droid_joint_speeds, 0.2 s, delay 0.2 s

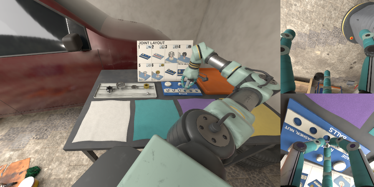R joints 102 114 -92 93 -137 123 77, 168 -689 50, 0 0 -100, 77 64 0, 14, tips 0 -15 147, 13 7 147, -12 7 147. L joints -14 113 25 123 -98 104 -83, 336 391 171, 0 0 -100, 0 -100 0, 142, tips 0 82 147, 71 -41 147, -71 -41 147. Torso joints 246. Base. Head -52 42. Camera 73 -67 488, 46 -58 -67, -79 -62 0

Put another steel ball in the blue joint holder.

[0.03, 0.01, -0.07, -0.01, 0.03, -0.07, 0.03, 1.00, 0.000, 0.000, 0.000, 0.000, 0.000, 0.000, 0.000, 0.000, 0.000, 0.00, 0.00, 0.00, 0.00, 0.00, 0.00, 0.00, 0.00, 0.000, 0.000, 0.000, 0.000, 0.000, 0.000, 0.000, 0.000, 0.000, 0.000, 0.000, 0.000, 0.00, 0.00, 0.00]
